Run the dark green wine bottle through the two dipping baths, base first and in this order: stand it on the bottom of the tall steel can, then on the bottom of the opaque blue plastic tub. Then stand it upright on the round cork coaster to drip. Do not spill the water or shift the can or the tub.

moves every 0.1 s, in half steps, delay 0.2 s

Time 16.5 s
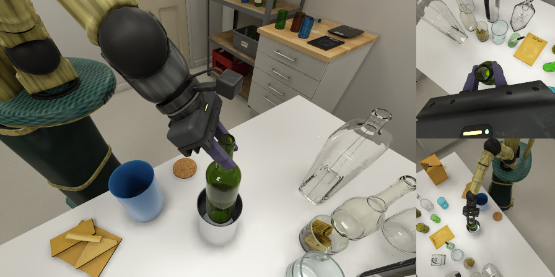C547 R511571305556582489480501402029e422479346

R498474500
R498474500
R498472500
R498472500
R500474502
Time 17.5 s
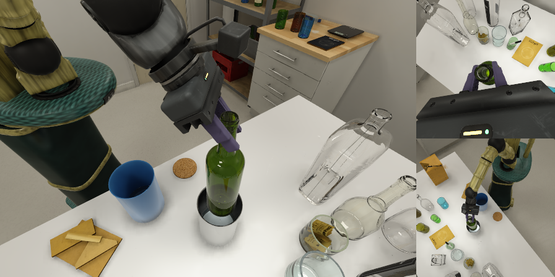C547 R511559305556582489480500402029e420476351

hold
hold
hold
R498496500
hold
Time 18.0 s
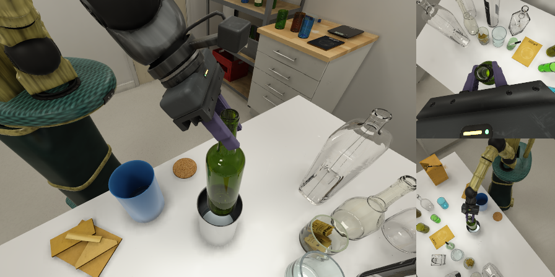C547 R511559305556582489480500402029e420476351

hold
R496486502
R492472502
R478460507500496500500
R460452513500492500500
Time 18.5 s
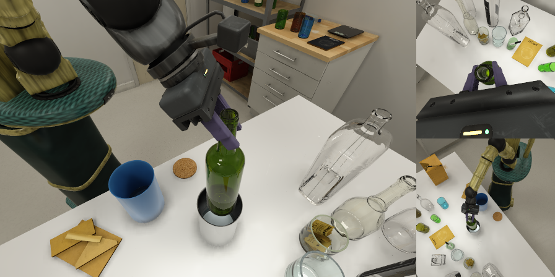C547 R511558305556582489480500402029e419475352

R437452520498488498500
R417462527498484498500
R403476531500482500500
R395488533500480502500
R393496535500478502500
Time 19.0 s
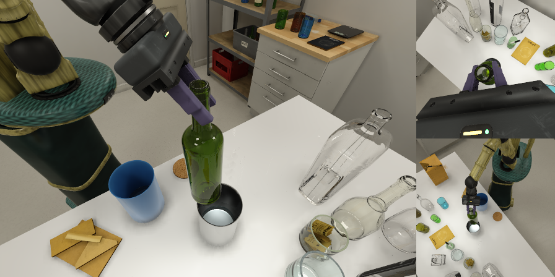C547 R496547309558582494490500400029e403467359

R393498535500478500500
R393500533500480500500
R391500533500480500500
R399508531500480502500
R409518529500482502500
